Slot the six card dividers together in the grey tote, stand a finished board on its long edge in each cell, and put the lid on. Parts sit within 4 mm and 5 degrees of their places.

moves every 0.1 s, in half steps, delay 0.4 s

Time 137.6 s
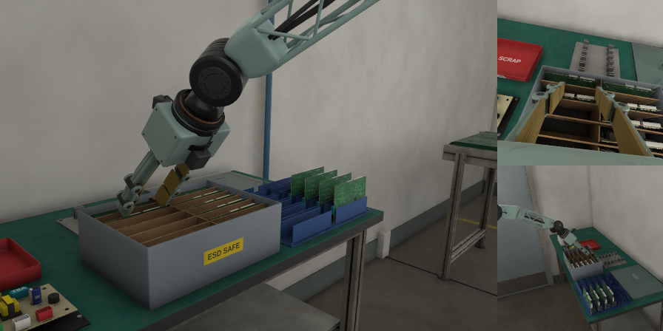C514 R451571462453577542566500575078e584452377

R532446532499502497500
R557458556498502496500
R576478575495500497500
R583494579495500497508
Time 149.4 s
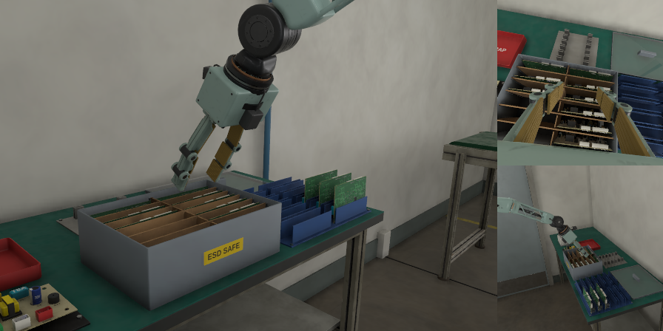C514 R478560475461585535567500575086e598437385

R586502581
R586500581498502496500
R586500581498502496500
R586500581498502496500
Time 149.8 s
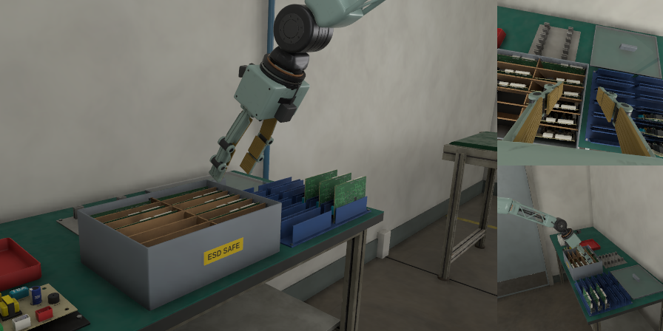C514 R496560492463586534567500574086e608434395

R586502581498502496500
R586500581498502496500
R585500583
R586500581499502497500
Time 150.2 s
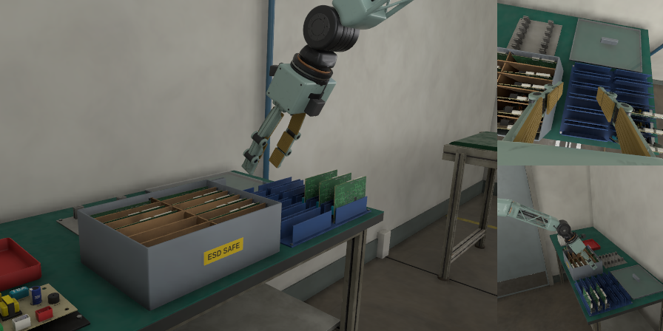C514 R514560509465588532568500574086e617434405

R586498581498502496500
R585500580498502496500
R585502583498504496500
R581504575
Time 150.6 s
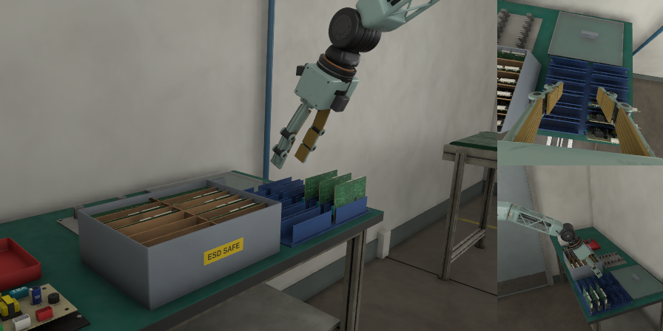C514 R532560526467589531568500573086e626436415

R558516554501502498500
R533528530
R510526513
hold
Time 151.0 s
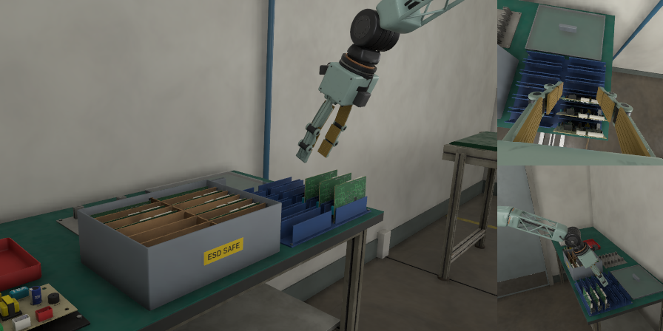C514 R549560543469591529569501572086e635441425

hold
R499498497501500498500
R501502498
R501516498
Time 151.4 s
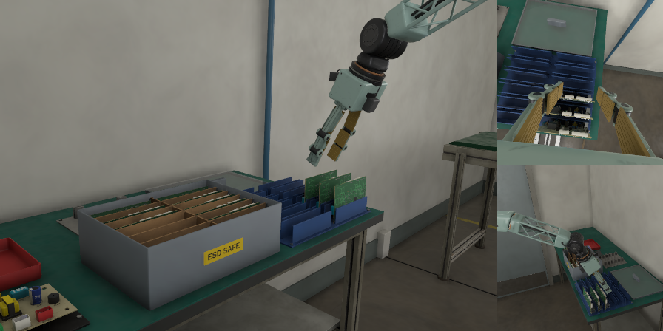C514 R556565549469591529569500572086e639445430

R502530497
R500538496
R499530497
R500518500
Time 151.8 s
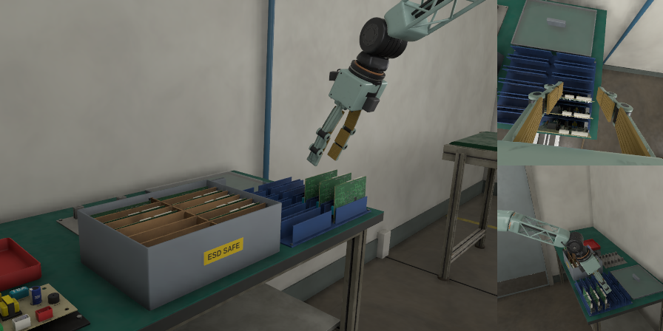C514 R556564549470591530569500572086e638445430

hold
hold
R500500500498500499480
hold
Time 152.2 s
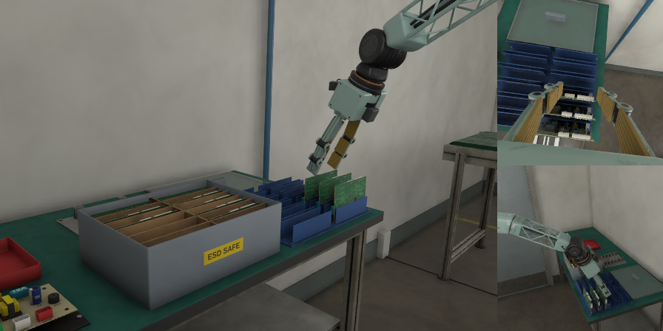C514 R556571548470591530569500572086e638447431

hold
hold
hold
hold
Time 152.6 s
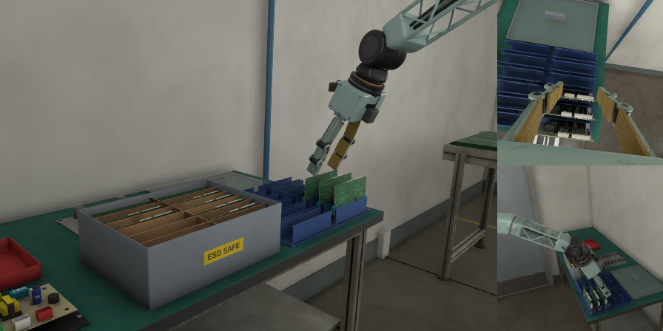C514 R556571549470591529569500572086e638447431

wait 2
R500478500
R500450500
R500414500
R498394496
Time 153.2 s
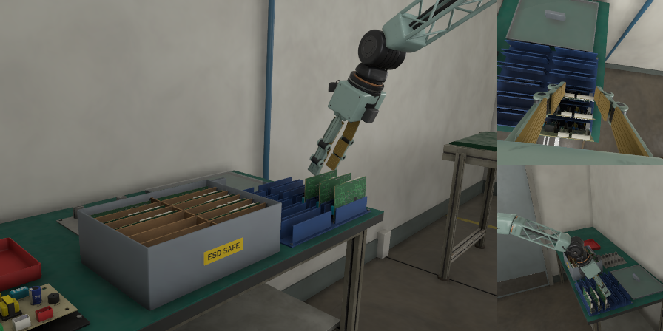C514 R556571548470591529569500572074e637448431

R486392484
R472400469
R451426449502500501490
R436450432
